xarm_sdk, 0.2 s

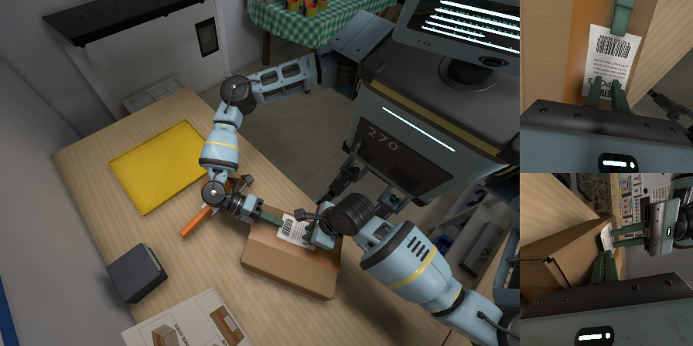R 444 -103 118, -45 85 -27, -14 24 96, 0. L 401 -25 120, 13 -24 -96, -89 -46 0, 18. Base. Camera 641 28 782, -35 -38 -85, -74 67 0
right.set_servo_cartesian([443.5, -102.6, 118.4, 105.9, 0.4, -151.8])
right.set_gripper_position(0)
left.set_servo_cartesian([401.2, -24.7, 119.6, -179.9, -15.9, -62.7])
left.set_gripper_position(141)
base.move(0.0, 0.0, 0.0)

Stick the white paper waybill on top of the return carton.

right.set_servo_cartesian([444.2, -102.7, 118.2, 105.9, 0.5, -151.9])
left.set_servo_cartesian([401.3, -24.8, 115.5, -180.0, -15.8, -62.7])
left.set_gripper_position(142)
base.move(-0.1, 0.0, 0.0)
